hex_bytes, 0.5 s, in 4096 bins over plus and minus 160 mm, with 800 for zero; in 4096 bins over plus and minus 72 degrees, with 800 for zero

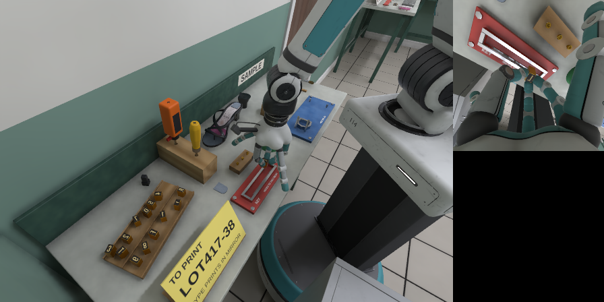R 136 501 465, 0 100 -1, 80 0 61, 13, tips 0 -13 146, 107 -35 134, 9 12 147, -8 12 147, -106 -34 136. Base. Camera 1379, 2 71 71, 100 -4 0

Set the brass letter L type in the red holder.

8189808E57F88048CAFFF8008008007D3811824800800800800800800800800800800800800
